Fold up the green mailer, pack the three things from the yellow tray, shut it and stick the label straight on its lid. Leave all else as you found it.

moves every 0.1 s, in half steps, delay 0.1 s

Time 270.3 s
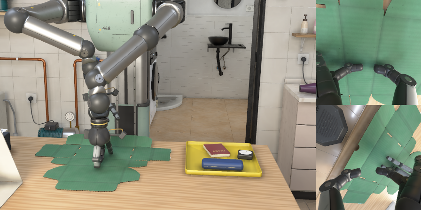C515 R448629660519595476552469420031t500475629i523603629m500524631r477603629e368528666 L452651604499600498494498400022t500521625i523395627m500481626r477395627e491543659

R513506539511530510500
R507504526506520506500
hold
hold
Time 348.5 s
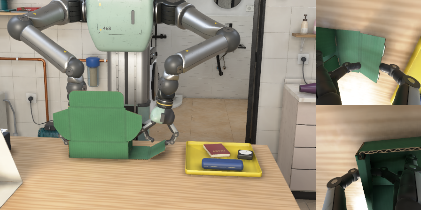C515 R422647641494600493600505494004t500489628i523591638m500511630r477581644e368535667 L503639635485599500599515498040t500534631i523398629m500476630r477398630e570545674

R500534514 Lt500484496
L487510501t500489499
hold
Lt500499504
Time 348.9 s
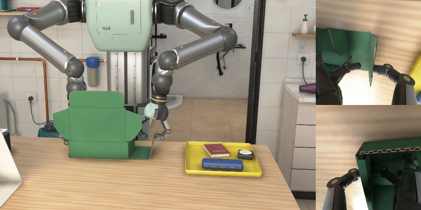C515 R422647641495600493600505494004t500489628i523591638m500511629r477581644e369535667 L498636635484599500599516497024t500518622i523398629m500476630r477397629e568544672

Lt500504506
L512508500t500507508
L539514499499500503500t500510510
L558526498500500507500t500512510
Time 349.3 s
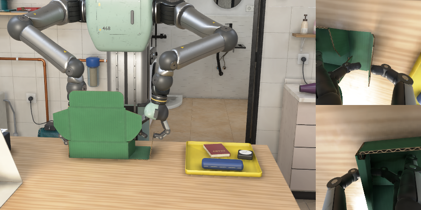C515 R422647641494600493600505494004t500489628i523591638m500511629r477581644e369535667 L498636635483599500598517497021t500515622i523398629m500476630r477397629e569544673

L557538499502500511500t500512509
L540546500501500513500t500510506
L521548499501500516500t500503500e516512521
L494538499501500516500t500499497
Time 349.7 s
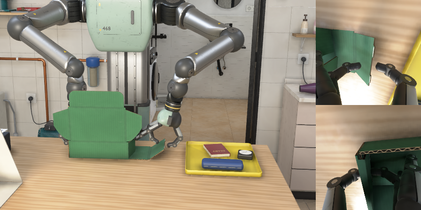C515 R422647641495600493600505494004t500489628i523591638m500511629r477581644e368535667 L509644635476597501597524497033t500527632i523398629m500476630r477397629e577546680

L469516501500500514500
L453500501499500513500
L447496503500500514500t500499499
L447496503501500516500
